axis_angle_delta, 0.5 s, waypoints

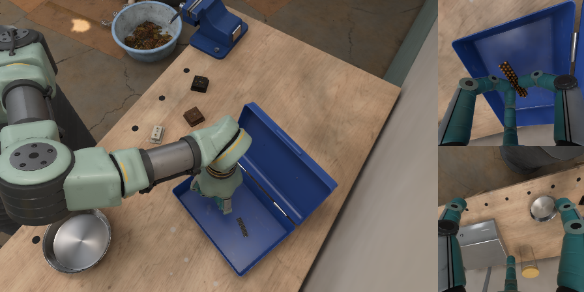R 381 42 328, 0 0 -100, 0 100 0, 142, tips 0 -82 147, 71 41 147, -71 41 147. L 340 557 71, 5 -5 -100, -66 75 -7, 9, tips 0 21 133, 6 -6 133, -7 -6 132. Camera 588 504 824, -44 10 -89, 20 98 1

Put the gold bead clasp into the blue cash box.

right position: 0.0 0.0 0.0
left position: 0.0 0.0 -5.8; rotation: 0.23 -0.07 0.97 0.1; gripper: 0.0; thumb: 0.0 -0.5 -0.2; index: -0.4 0.4 -0.3; middle: 0.3 0.3 -0.3
